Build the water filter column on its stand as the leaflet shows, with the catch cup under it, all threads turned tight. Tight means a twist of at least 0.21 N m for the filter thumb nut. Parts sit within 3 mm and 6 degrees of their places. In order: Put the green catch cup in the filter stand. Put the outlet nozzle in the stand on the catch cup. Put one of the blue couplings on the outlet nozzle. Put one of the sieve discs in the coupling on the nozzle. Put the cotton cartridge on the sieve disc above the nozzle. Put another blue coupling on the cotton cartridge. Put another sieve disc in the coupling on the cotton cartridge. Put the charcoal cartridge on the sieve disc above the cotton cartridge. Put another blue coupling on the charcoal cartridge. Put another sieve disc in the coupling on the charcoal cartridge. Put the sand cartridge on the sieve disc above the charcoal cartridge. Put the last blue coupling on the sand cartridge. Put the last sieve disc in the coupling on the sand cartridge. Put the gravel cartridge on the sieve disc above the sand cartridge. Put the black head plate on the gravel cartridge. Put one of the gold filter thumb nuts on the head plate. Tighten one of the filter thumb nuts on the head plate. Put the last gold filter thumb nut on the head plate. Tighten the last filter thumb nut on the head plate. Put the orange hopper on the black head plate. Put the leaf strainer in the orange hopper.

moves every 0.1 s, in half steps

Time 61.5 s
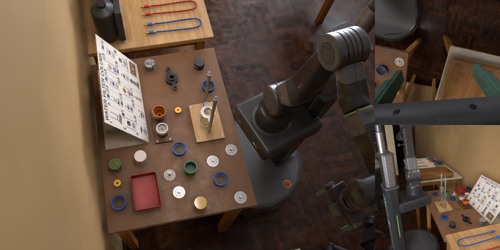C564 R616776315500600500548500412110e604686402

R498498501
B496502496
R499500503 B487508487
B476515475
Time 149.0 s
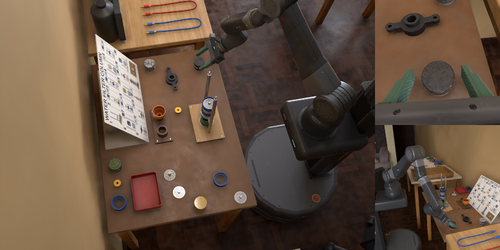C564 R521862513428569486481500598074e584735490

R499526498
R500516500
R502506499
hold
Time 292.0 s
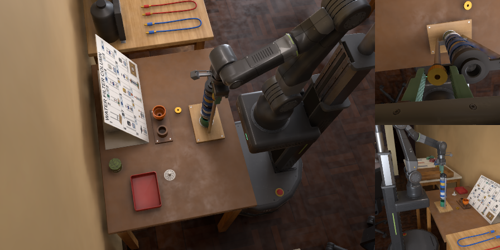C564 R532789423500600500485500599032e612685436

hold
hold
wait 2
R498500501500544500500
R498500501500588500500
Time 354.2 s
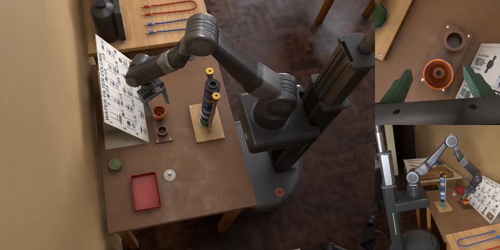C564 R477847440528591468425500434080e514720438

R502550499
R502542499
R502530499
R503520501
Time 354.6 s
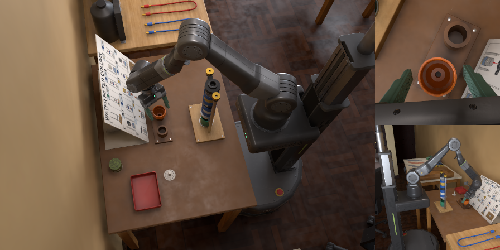C564 R477857440528591468425500434080e509726438

hold
R502502499
R502500499500500500466
hold
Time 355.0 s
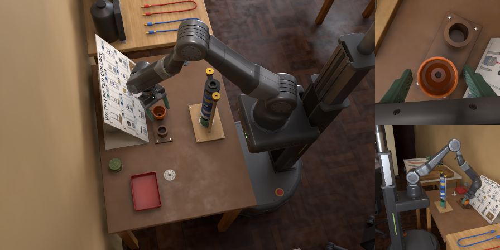C564 R477858440528591468425500434080e508727438

hold
hold
hold
hold
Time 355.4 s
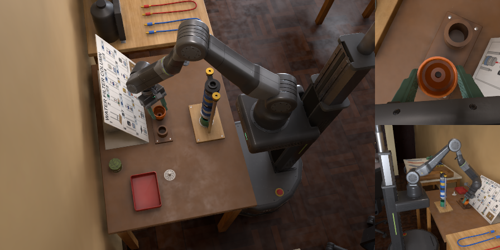C564 R477858440528591468425500434057e508727438

hold
hold
R502486499
R502470499
R504446498
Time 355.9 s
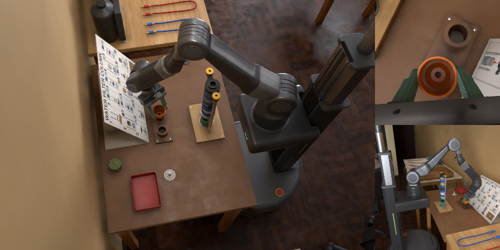C564 R477855440528591468425500434057e510725438

R506428499
R516412501
R528404505500500500500
R536400506
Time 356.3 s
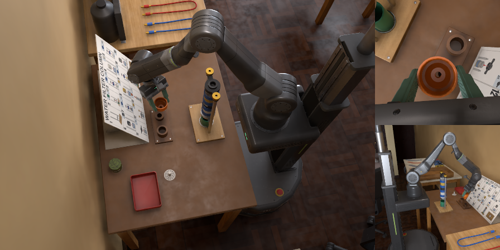C564 R480837441527591468425500434057e521713437

R539402504
R539404504
R542404505
R544404504
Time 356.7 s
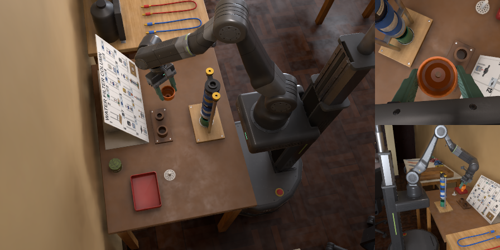C564 R489816442527591468424500434057e537700437

R546404503
R546406503
R548408504
R552410503
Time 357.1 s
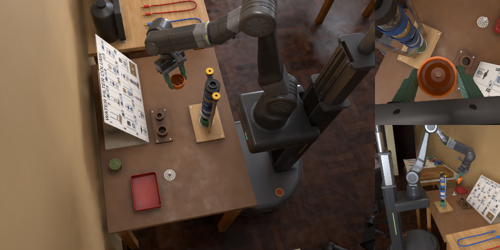C564 R498796443527591468424500434057e555691435

R556412503
R563416502
R566426500
R565448499
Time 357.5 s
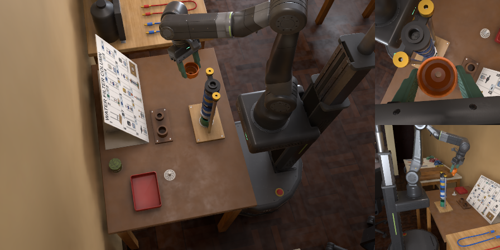C564 R511778444527591468424500434057e574685433

R564470499
R550488499
R534500498
R517502499
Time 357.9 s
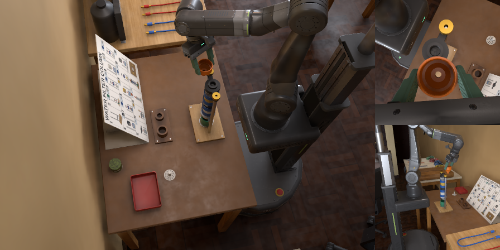C564 R522774444528591468425500434056e585684431

hold
hold
hold
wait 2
R499502498
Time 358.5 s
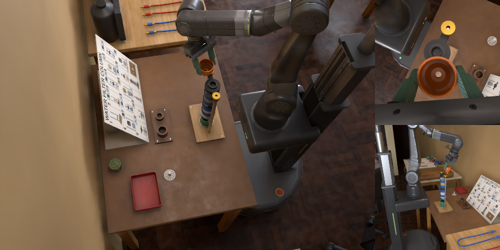C564 R523775444528591468425500434056e586684431

hold
hold
hold
R509498491
R517500484
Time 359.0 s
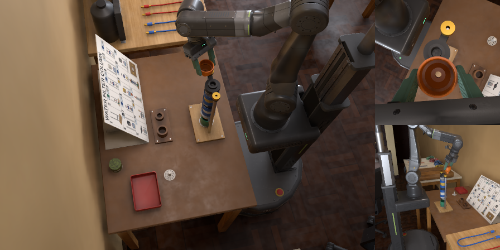C564 R523775443528591468425500434056e586684431

R523500474
R525498469
R526500470
R522502477
